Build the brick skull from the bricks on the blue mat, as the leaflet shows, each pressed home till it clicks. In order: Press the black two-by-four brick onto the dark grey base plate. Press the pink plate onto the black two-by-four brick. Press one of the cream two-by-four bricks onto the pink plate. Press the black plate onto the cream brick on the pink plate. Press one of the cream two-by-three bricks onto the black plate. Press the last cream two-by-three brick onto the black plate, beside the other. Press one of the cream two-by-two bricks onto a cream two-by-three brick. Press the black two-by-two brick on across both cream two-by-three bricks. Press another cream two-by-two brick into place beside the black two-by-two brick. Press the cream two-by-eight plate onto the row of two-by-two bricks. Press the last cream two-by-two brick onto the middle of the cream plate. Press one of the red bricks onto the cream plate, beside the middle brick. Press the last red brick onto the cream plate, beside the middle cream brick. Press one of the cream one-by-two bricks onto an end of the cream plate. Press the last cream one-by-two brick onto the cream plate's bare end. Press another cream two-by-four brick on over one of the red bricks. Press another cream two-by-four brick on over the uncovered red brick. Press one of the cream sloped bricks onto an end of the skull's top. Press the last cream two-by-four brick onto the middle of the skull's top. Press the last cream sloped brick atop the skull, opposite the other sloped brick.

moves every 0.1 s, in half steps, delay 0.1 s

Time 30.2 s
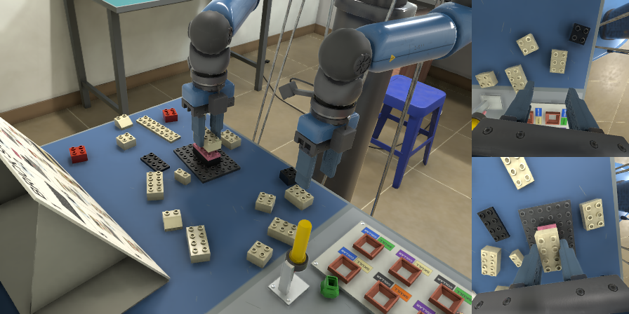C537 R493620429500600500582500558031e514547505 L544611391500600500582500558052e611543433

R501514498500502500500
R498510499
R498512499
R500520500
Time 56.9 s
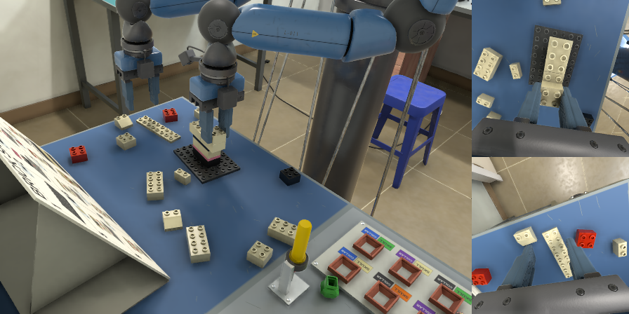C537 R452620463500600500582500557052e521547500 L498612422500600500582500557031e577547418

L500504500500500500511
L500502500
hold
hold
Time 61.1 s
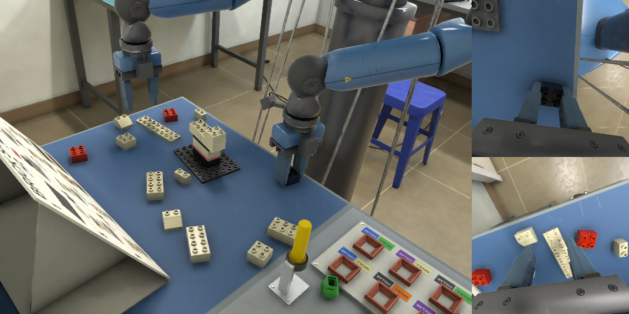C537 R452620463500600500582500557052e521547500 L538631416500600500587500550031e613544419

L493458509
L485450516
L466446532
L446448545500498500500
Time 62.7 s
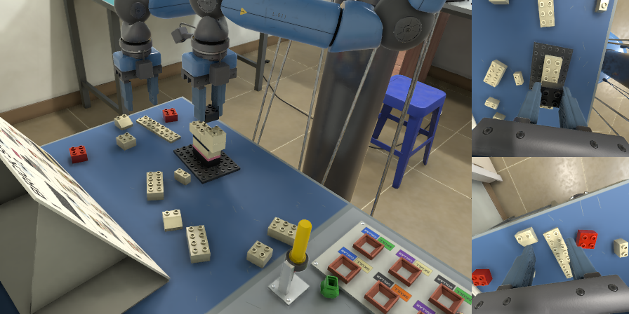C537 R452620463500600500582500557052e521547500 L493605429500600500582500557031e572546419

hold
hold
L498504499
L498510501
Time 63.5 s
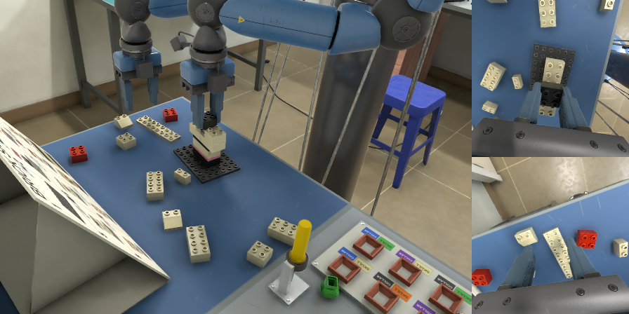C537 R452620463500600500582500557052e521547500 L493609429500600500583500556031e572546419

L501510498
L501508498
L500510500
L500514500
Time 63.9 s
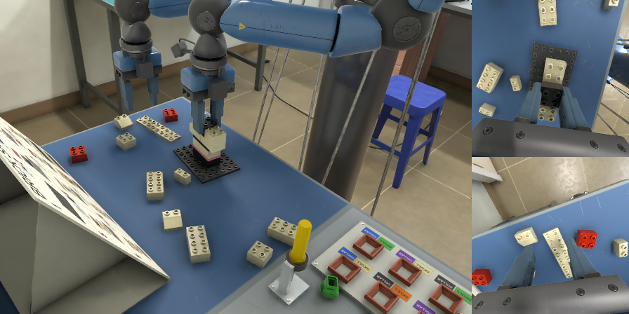C537 R452620463500600500582500557052e521547500 L493611428500600500582500557031e572546419

L500518500
L500522500
hold
hold
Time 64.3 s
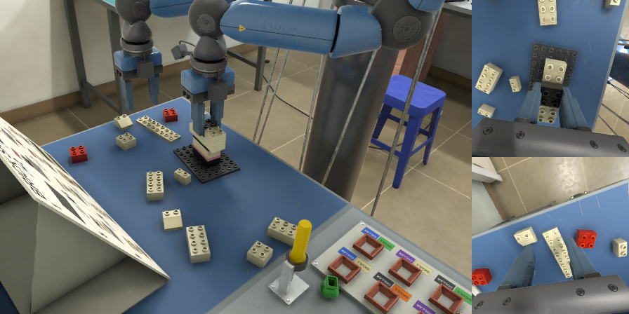C537 R452620463500600500582500557052e521547500 L493612428500600500582500557031e572546419

hold
L500512500500500500510
L500504500500500500511
L500502500
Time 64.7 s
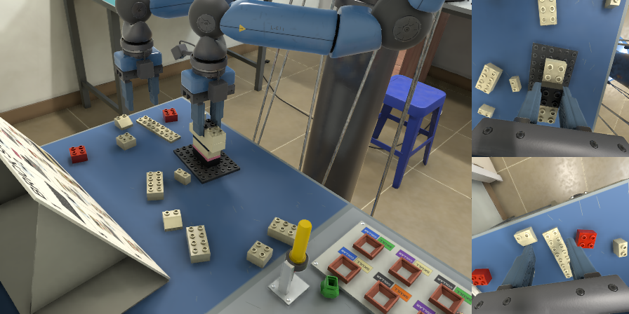C537 R452620463500600500582500557052e521547500 L493612428500600500582500557031e572546419

hold
hold
hold
hold
R501498498 L500496500
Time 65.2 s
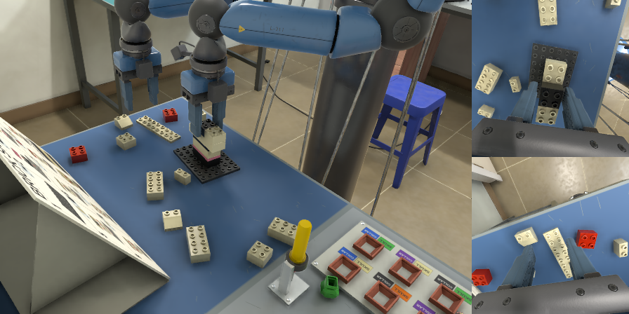C537 R452620463500600500582500557052e521547500 L493613428500600500583500556042e572546419

R498494491500498500500 L500484500
R497490482500494500500 L501472496
R493492467500492500500 L508466479500496500500
R492498450500490500500 L517468457500492500510
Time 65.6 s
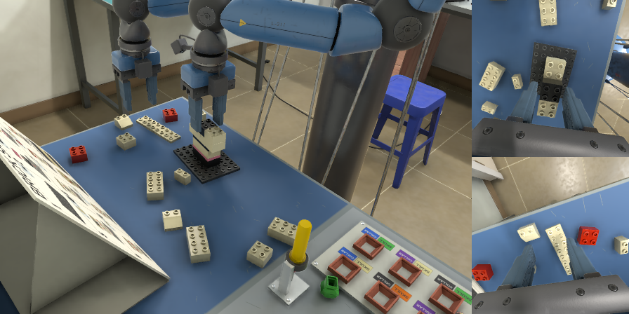C537 R451619459500600500580500560052e519547500 L494607427500600500582500558042e573547419

R490506435500490500500 L528480431500488500500
R489512428500488500500 L535496408500486500500
R488512432500488500500 L537506400500486500500
R491514445500490500500 L537512400498486499500
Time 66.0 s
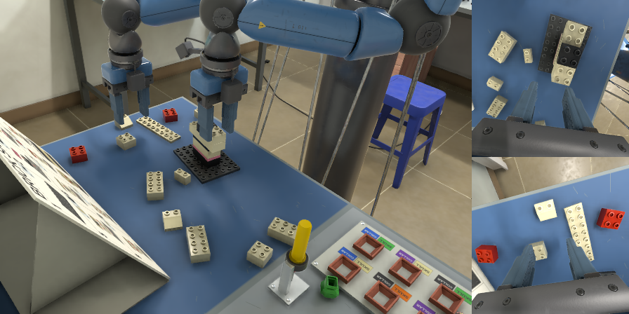C537 R449621445500600500575500566052e510548494 L501605408500600501576500565052e580547417

R494516463500492500500 L537516400498486499500
R498516479500494500500 L537516400498486499500
R498510491 L538520403498486499500
R500504500498498499500 L538526403498486499500
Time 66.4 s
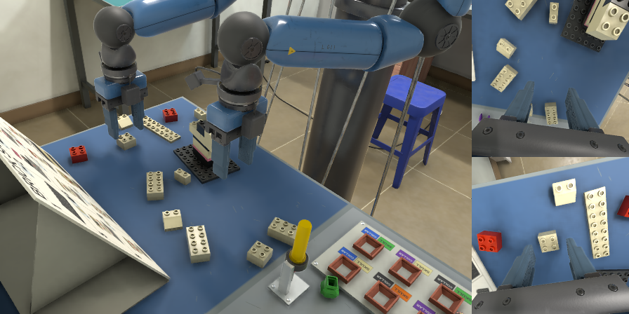C537 R448624439500600501572500570052e506547491 L509609387500600500568500573052e583547416

R500500500 L536532402500486500500
L533538407500486500500
L527546427498486499500
L519548447498488499500
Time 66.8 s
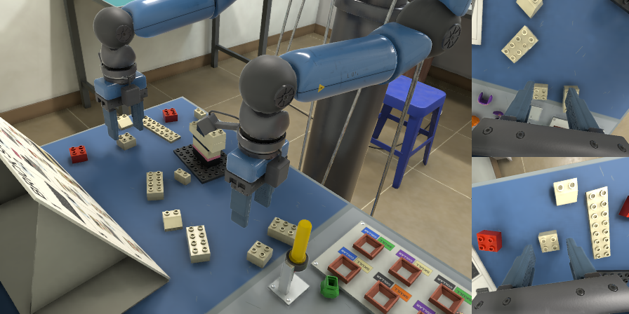C537 R448624439500600500571500570052e506547491 L516617368500600501560500580052e581547414

L510540472498490499500
L503528488498490499500
L501514498
L500504500
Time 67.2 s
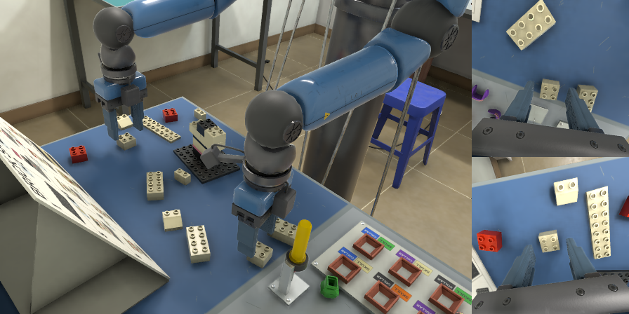C537 R448624439500600500571500570052e506547491 L518624364500600500555500584052e579547412

hold
hold
R498510501
R495520503502498501490
R496524501
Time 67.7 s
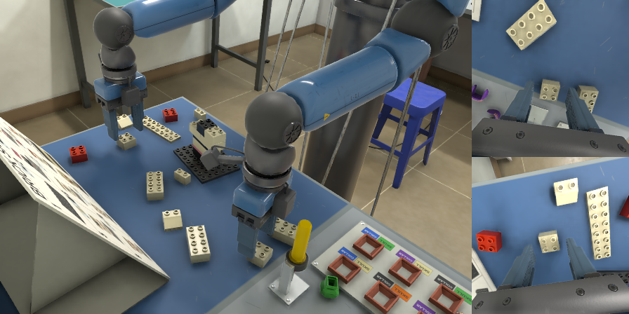C537 R448626439500600500571500570052e506547490 L518624364500600500555500584052e579547412

R498526499500498500500
R498522499
R500516500
hold
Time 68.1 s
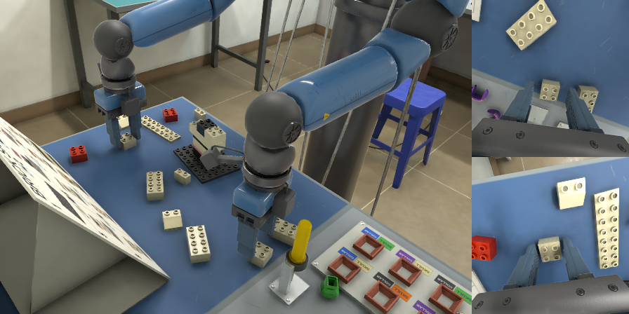C537 R447631439500600501570499571042e504547489 L518624364500600500555500584052e579547412

hold
R500500500499500502460
R500500500500500500460 L500500500
R500500500500500500469
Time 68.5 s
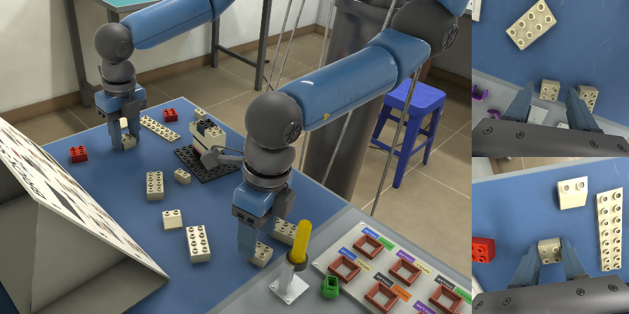C537 R447631439500600500570500571031e504547489 L518624364500600500555500584052e579547412

hold
R502498501
R502484501
R502470501
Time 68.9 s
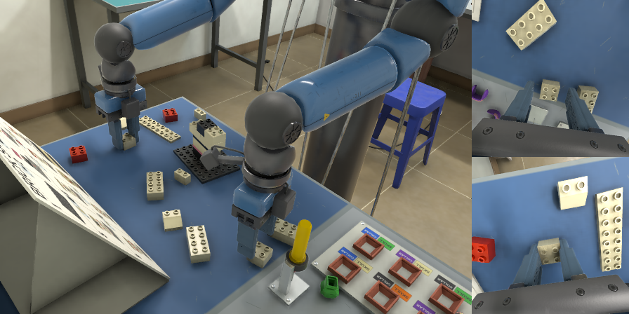C537 R447631439500600500570500571031e505547489 L518624364500600500555500584052e579547412

R511454499
R526444497
R551440496500504500500
R573440492500506500500
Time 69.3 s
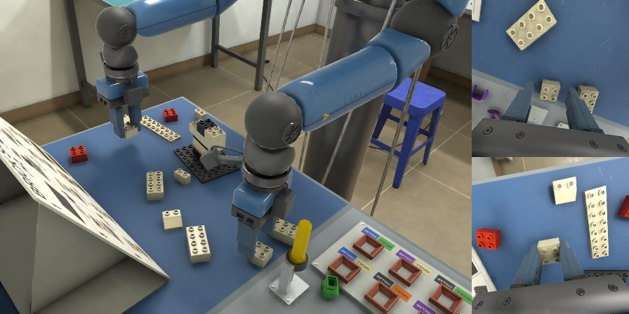C537 R451620439499600500571500571031e510547494 L518624364500600500555500584052e579547412

R586444489501508498500
R592448491501510498500
R594454492499512498500
R593460489499512498500
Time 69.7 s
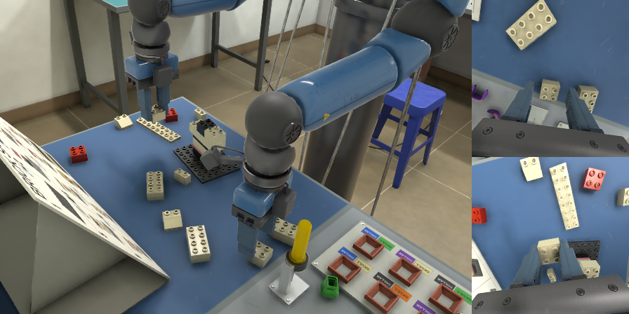C537 R470608437499600500575500566031e517547503 L518624364500600500555500584052e579547412

R584472491501512498500
R571484493501512498500
R547500495500510500500
R526512497500508500500
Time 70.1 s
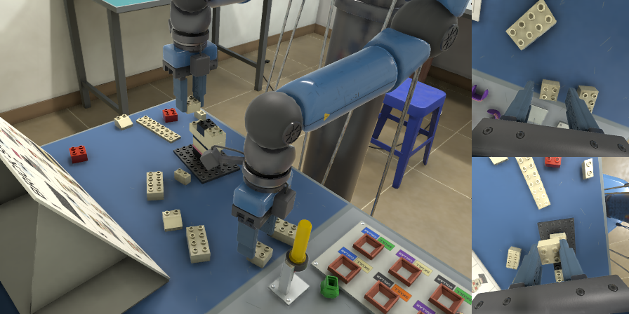C537 R487603435499600500581500559031e517546509 L518624364500600500555500584052e579547412

R509510498
hold
R500500500
hold
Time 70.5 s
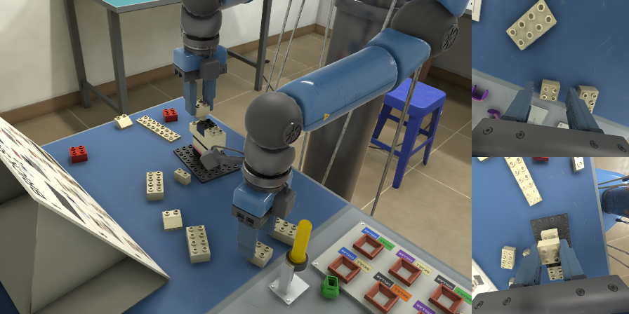C537 R489605435499600500582500557031e517546510 L518624364500600500555500584052e579547412

hold
R500506500
R500512500
R500520500
R500526500
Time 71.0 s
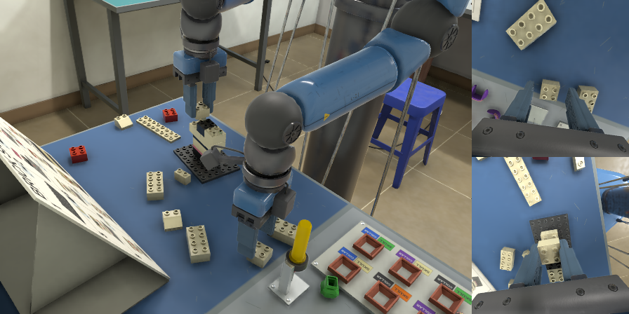C537 R489607435500600500582500557031e517546510 L518624364500600500555500584052e579547412

R500522500
R501514498498500499500
R502510499
R502508499
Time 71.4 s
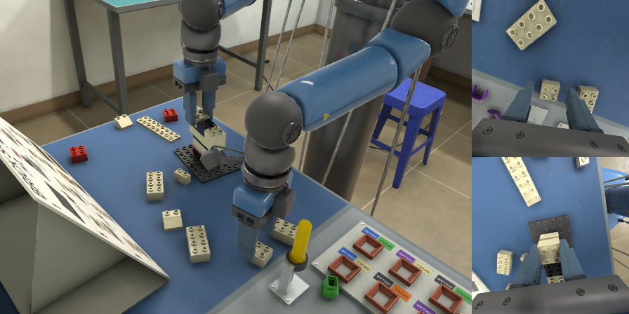C537 R489611435500600500582500557031e517546510 L518624364500600500555500584052e579547412

R501510498
R500514500
R500520500
R500522500
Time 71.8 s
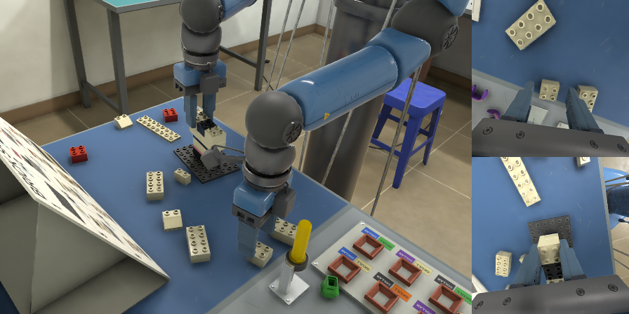C537 R489612435500600500582500557031e517546509 L518624364500600500555500584052e579547412

hold
hold
hold
R500512500501500498510
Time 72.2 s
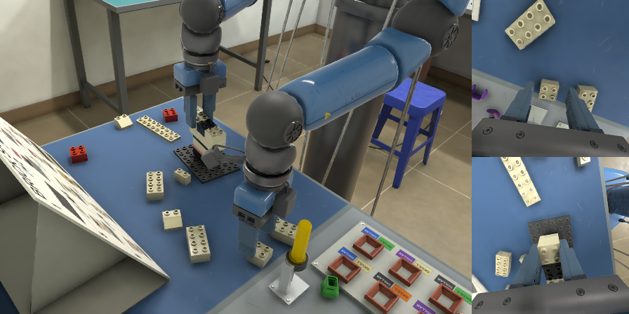C537 R489612435500600500582501557031e517546509 L518624364500600500555500584052e579547412

R500504500501500498511
R500502500
R500502500500500500500
hold
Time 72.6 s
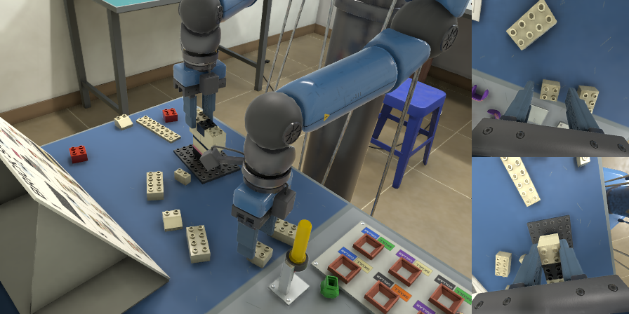C537 R489613435500600500582500557042e517546509 L518624364500600500555500584052e579547412

hold
hold
R500498500
R500484500
R498470501
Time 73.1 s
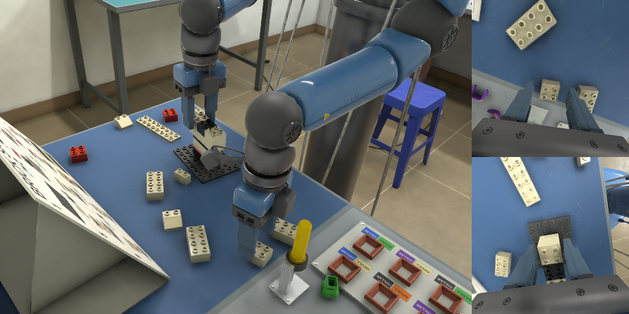C537 R489611435500600500582500557042e517546509 L518624364500600500555500584052e579547412

R485468515500496500500
R469478529500492500496
R447502545500488500500
R431528559500486500500
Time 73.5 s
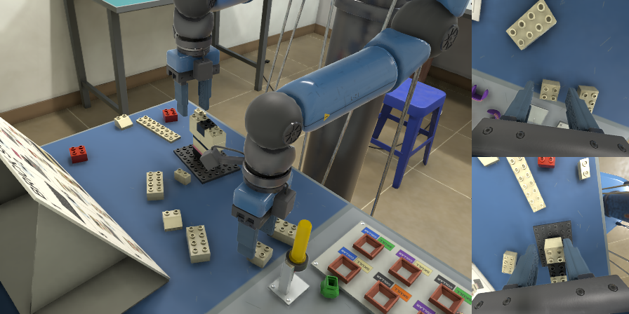C537 R482607440500600500579500561042e520546511 L518624364500600500555500584052e579547412

R426544562502486501500
R429552559501484502500
R440552549501484502500
R456548537501486502500
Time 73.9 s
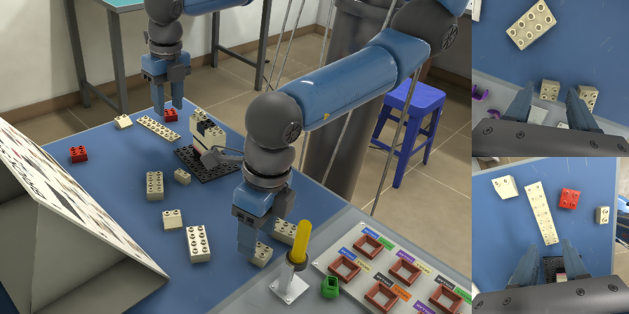C537 R467618453501600500572499570038e524546507 L518624364500600500555500584052e579547412

R473538521499488502500
R488528511499490502500
R497514503
hold
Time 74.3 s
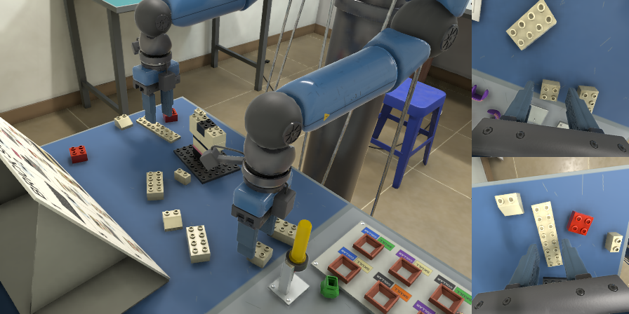C537 R463624456500600500566500575038e524546505 L518624364500600500555500584052e579547412

R500500500
hold
R500502500500498500500
R496506501
R493510502500498500500
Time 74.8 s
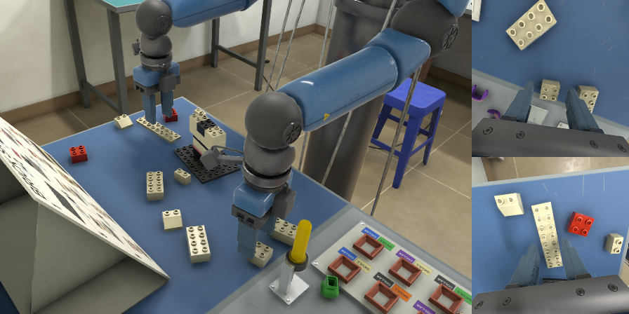C537 R463624456500600500566500575038e524546505 L518624364500600500555500584052e579547412

R495516503
R498522501
R500524500
R500524500
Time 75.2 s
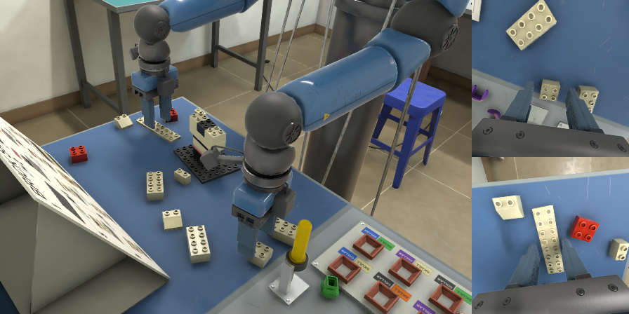C537 R462629456500600500565500576038e522546504 L518624364500600500555500584052e579547412

R500520500
R500512500
R500506500
hold
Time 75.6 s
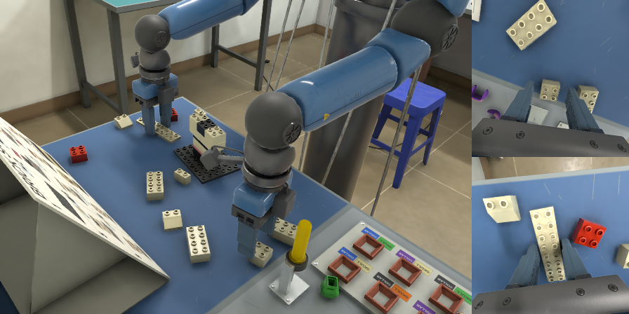C537 R462632456500600500565500576038e522547503 L518624364500600500555500584052e579547412

hold
R500498500500500500462
hold
hold
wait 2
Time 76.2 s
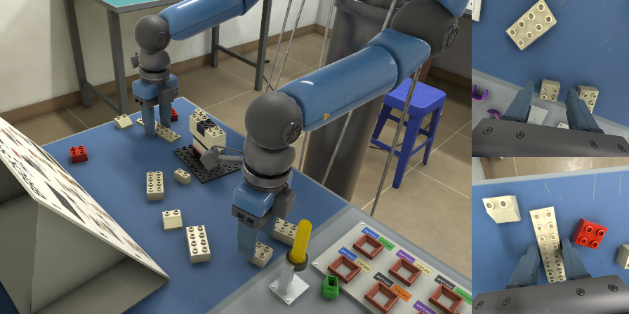C537 R462632456500600500565500576034e522547503 L518624364500600500555500584052e579547412

hold
R500498500
R500486500
R502470501
